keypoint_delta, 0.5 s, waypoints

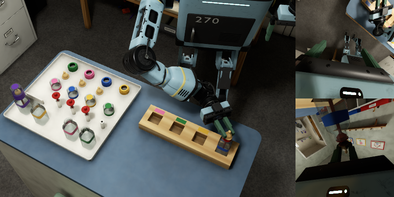R 300 1087 639, 35 0 -94, 94 -3 35, 22. L 478 822 862, 0 100 0, -99 0 12, 110. Base. Camera 2019, 0 81 59, 100 0 0

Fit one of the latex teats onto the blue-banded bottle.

R500512501504499501496500498 L499500500501500500501500501 B500500500
